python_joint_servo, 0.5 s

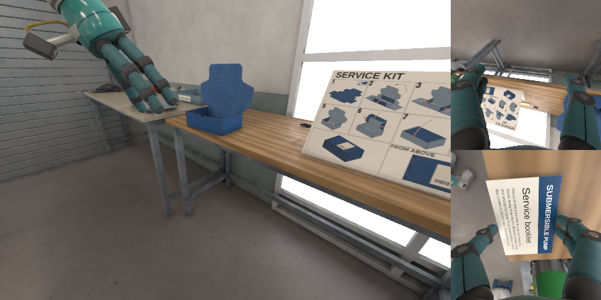R joints 38 101 -67 87 107 -50 38, 312 -617 17, 0 -1 -100, 70 -71 1, 95, tips 0 -56 145, 12 57 146, -12 57 146. L joints 75 58 -46 98 -84 81 93, 502 126 218, 7 -43 -90, 78 58 -22, 126, tips 0 75 145, 12 -73 146, -12 -73 146. Torso joints 472. Base. Head -1 26. Camera 198 -1 275, 90 -2 -44, -2 -100 0
right.servo_j([0.662, 1.766, -1.177, 1.522, 1.867, -0.872, 0.667])
right.gripper.move(0.095)
right.move_thumb(0.000, -0.056, 0.145)
right.move_index(0.012, 0.057, 0.146)
right.move_middle(-0.012, 0.057, 0.146)
left.servo_j([1.301, 1.014, -0.809, 1.716, -1.473, 1.412, 1.617])
left.gripper.move(0.126)
left.move_thumb(0.000, 0.075, 0.145)
left.move_index(0.012, -0.073, 0.146)
left.move_middle(-0.012, -0.073, 0.146)
torso.move(0.472)
base.move(0.000, 0.000, 0.000)
head.move(-0.016, 0.452)

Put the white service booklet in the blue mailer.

right.servo_j([0.662, 1.766, -1.177, 1.521, 1.868, -0.873, 0.667])
right.move_index(0.012, 0.055, 0.147)
right.move_middle(-0.012, 0.056, 0.146)
left.move_index(0.012, -0.074, 0.146)
left.move_middle(-0.012, -0.074, 0.146)
base.move(-0.002, 0.003, 0.000)
